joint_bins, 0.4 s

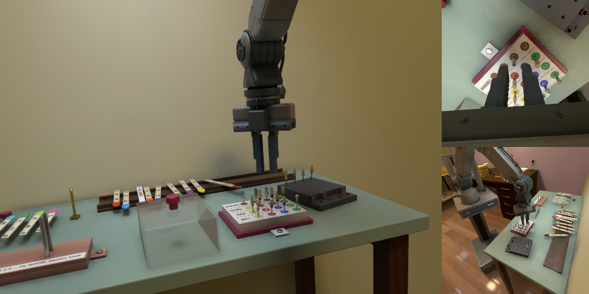R joints -15 41 6 92 -6 48 41, 588 190 89, 0 0 -100, -29 -96 0, 16. Torso joints 560. Camera -25 176 232, 97 16 -16, 15 -99 -8

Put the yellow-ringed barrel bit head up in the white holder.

145 158 132 71 123 155 88 36 128
